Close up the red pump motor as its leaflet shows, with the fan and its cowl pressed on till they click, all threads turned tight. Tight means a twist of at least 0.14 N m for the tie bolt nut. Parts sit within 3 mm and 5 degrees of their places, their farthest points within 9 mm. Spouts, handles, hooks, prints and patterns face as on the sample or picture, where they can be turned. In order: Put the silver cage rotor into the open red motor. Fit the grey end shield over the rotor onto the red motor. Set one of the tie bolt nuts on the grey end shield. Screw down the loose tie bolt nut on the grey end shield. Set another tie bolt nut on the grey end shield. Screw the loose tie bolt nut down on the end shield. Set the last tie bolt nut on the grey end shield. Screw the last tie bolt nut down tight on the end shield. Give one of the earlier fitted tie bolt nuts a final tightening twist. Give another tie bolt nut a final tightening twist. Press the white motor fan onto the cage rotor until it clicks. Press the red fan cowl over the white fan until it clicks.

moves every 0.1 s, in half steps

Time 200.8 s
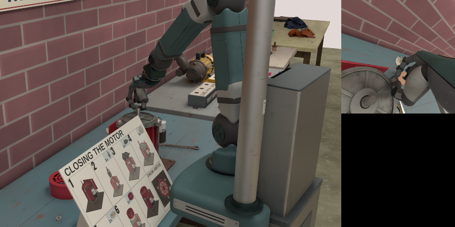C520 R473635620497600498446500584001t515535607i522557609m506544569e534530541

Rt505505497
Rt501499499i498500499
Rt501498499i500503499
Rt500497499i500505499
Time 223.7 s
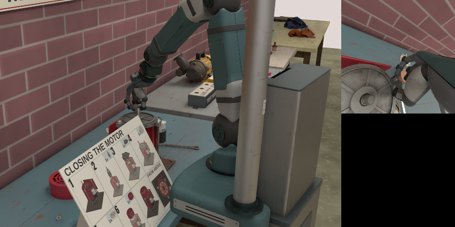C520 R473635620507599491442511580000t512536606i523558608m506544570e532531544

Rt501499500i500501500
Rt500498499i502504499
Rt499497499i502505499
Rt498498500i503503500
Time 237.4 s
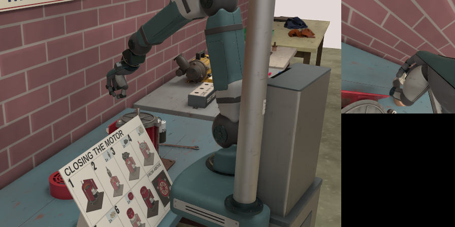C520 R455624620501600499433501574002t517534607i519558607m507545563e530531544

B495500500
Rt501505497 B483500500
R504498498500500500500t500503498i500497499m500500501 B468500500
Ri500498499m500499503 B454500500
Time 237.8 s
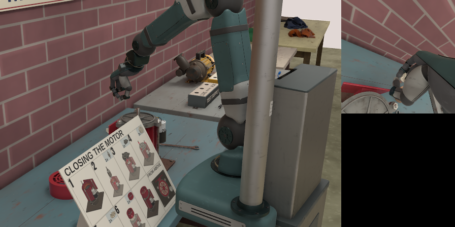C520 R459624618501600499433502574002t518534606i518558608m507545563e536531540

B445500500
Rm500499503 B441500500
R500498500t501502499m500500502 B442500501
B448500501
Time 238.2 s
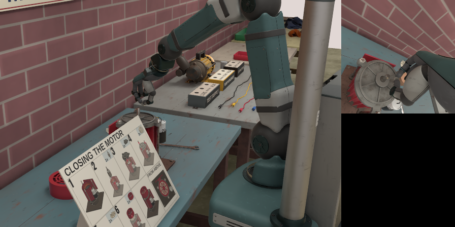C520 R481623603501600499433501574001t517534606i518558608m507544567e556531526

B457500500
B469500500
B484500500
hold
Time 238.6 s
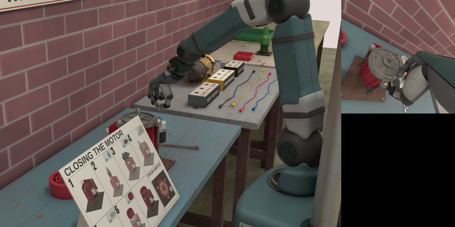C520 R493623595501600499433501574002t518534606i518558608m507544567e567531518

hold
hold
hold
hold
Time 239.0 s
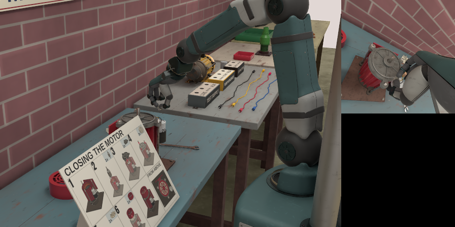C520 R493623595501600499433501574002t518534606i518558608m507544567e567531518

hold
R500500500498504503500
R500502500498510506500
R502502501497512508500
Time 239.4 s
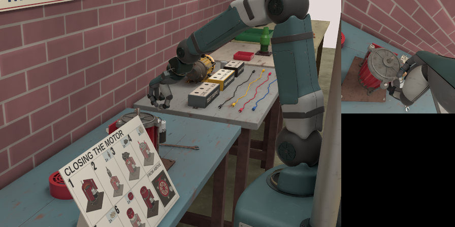C520 R492624595499600498435501576002t518534606i518558608m507544567e567531518

R502502501497512508500
R501502498497512508500
R500504500496512509500
R500504500496512509500
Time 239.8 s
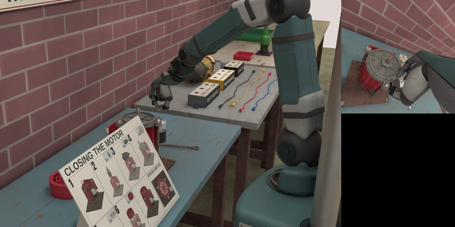C520 R492624595492600496442499582002t518534606i518558608m507544567e568530518

R502504501497512508500
R502502501497512508500
R501502498497512508500
R500502500497512508500
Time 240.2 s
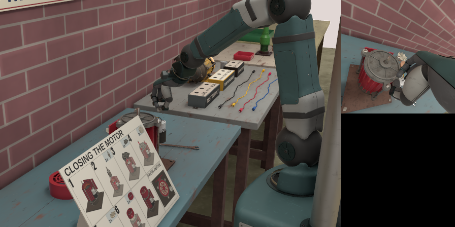C520 R492625595486599494449498586002t518534606i518558608m507544567e568530517

R500502500497512508500
R500504500496512509500
R500504500496512509500
R502502501497510508500t499502499i501497498m500500501
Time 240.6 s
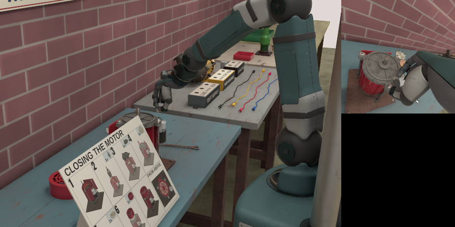C520 R492625595478597493458497591002t518534606i518558608m507544567e568530517

R503502500497510508500
R501502498496512509500
R500502500496512509500
R502502501496510509500
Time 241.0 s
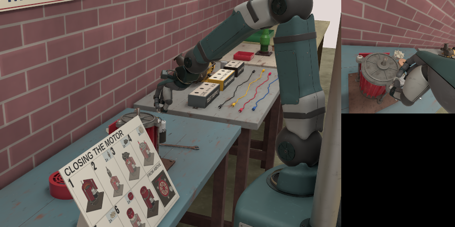C520 R492626595472596492465497594002t517534606i519558607m507544568e569530517

R502502501496510509500
R500504500496510509500
R500504500496510509500
R503504500496510509500
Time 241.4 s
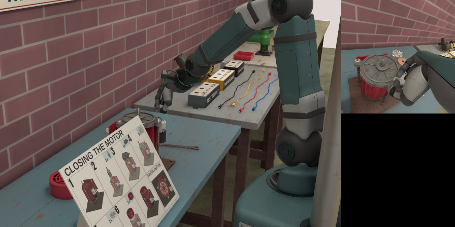C520 R492626595465593492473498596002t517534606i519558607m507544568e569530517

R503502500496512509500
R500502500496512509500
R500506500496510509500
R503516500495508507500
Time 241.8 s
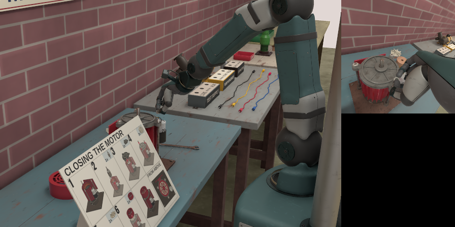C520 R492627595457590492481499598002t517534606i519558607m507544568e569530517

R503522500497506505500
R500516500
hold
hold
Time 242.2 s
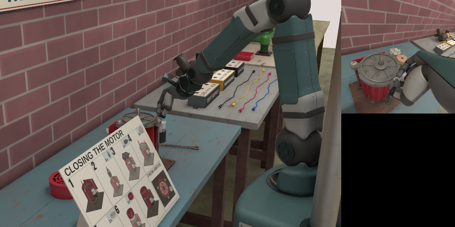C520 R492630595455589492484500599002t517534606i519558607m507544568e568530518

hold
R500508500
R499514502
R499514502
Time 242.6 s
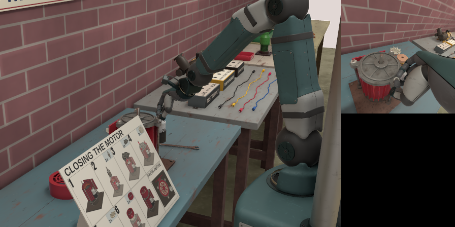C520 R491632595455589492484501599002t517534606i519558607m507544568e567531519

R500512500
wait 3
Rt500501500i500498500
Rt500499500i500499500
Rt500498500i500502500
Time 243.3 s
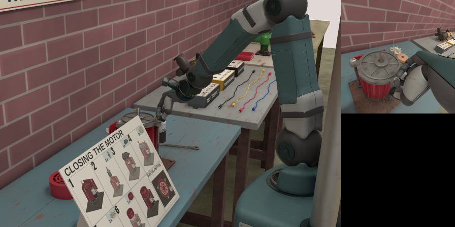C520 R491633595455589492484501599002t517534606i519558608m507544568e567531520

Rt500495501i500505500
Rt500496500
Ri499504500m500500502
Rm500500504
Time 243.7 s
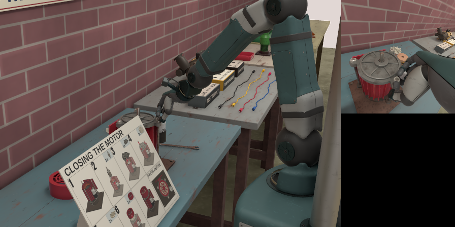C520 R492633595455589492484501599009t517530606i518564608m507544569e567531520

Rm500500505
R499500502501498498500
R499500502503492492500m500500502
R499502502506484485500
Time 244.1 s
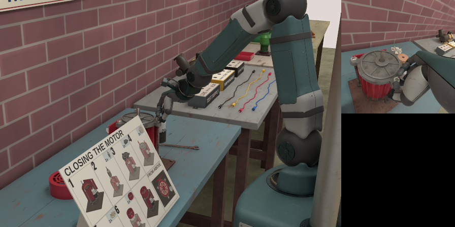C520 R491633595458590492481500598009t517530606i518564608m507544573e566531520

R497502500507478480500m500500501
R497500500506476477500
R497500500506476477500
R497500500507474480500
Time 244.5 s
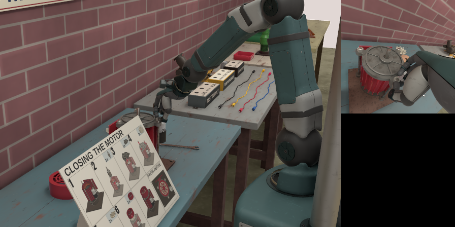C520 R492634595476597490462500593009t517530606i518564608m507544574e565532521

R498502499508474481500
R498502499510472482500
R498502499510472482500
R497500500510474482500
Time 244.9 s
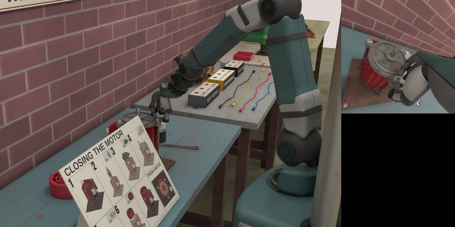C520 R492634595491599494445500583009t517530606i518564608m507544574e564532522

R499500502510474485500
R500502500511478488500
R500500500507484490500
R498500499503490495500
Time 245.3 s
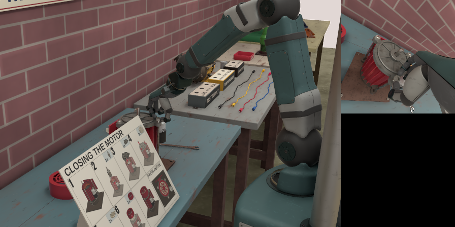C520 R492635595500600500433500574009t517530606i518564608m507544574e563532522

hold
R500500500
R502500501500500500500t500504500i500495500
hold
R500500500i501495500
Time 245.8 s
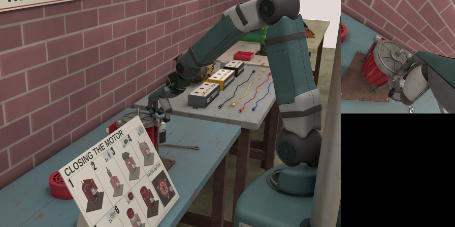C520 R492635595500600501432500574006t517532606i518562608m507544574e563532522

Rt501498500i501495500
Rt500499500i500498499
Rt501502499i501497498m500500498
Ri500498498m500500497
Rm500500497
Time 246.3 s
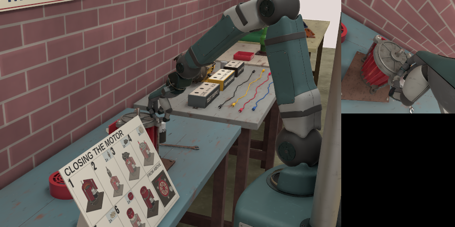C520 R492635595500600500432500574004t518532606i519559608m507544572e563532523

Ri500498499m500500497
Rm500500497
hold
Rt501504498i501496498m500500501
Rt500500499i500502499m500500503
